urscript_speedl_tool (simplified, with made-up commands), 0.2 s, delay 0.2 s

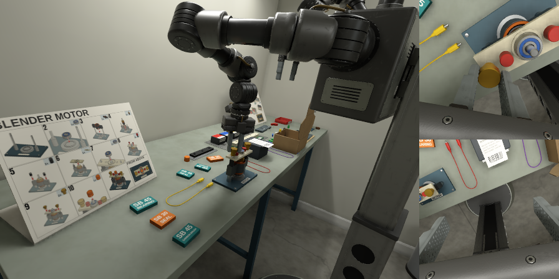R 343 31 1051, 0 100 0, 73 0 69, 110. L 126 298 797, 0 100 0, 99 0 16, 27. Base. Camera 447, 4 32 95, 99 -11 0

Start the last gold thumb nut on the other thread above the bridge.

right: speedl(in_tool([0.000, 0.000, 0.000, 0.00, 0.00, 0.00]), a=5)
right: rq_move(0)
left: speedl(in_tool([0.000, 0.000, 0.000, 0.01, -0.01, 0.57]), a=5)
left: rq_move(255)
set_base([0.000, 0.000, 0.00])
